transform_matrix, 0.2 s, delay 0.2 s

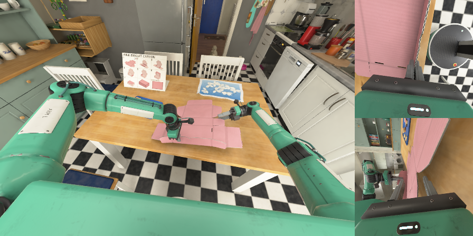R 685 -217 91, -19 93 -31, 30 -25 -92, 51. L 492 38 88, -3 -22 -97, -99 12 0, 3. Base. Head 6 49. Camera 134 7 684, 65 7 -75, 11 -99 0
right matrix: 0.935 0.298 -0.191 0.685 0.269 -0.250 0.930 -0.217 0.230 -0.921 -0.314 0.091; gripper: 0.051
left matrix: -0.121 -0.992 -0.030 0.492 -0.967 0.124 -0.222 0.038 0.224 0.003 -0.974 0.088; gripper: 0.003
base: 0.000 0.000 0.000
head: 0.108 0.848

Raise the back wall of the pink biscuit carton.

right matrix: 0.942 0.278 -0.189 0.677 0.260 -0.246 0.934 -0.174 0.214 -0.928 -0.304 0.088; gripper: 0.036
left matrix: -0.119 -0.992 -0.032 0.493 -0.966 0.123 -0.226 0.038 0.229 0.004 -0.974 0.087; gripper: 0.000
head: 0.106 0.847
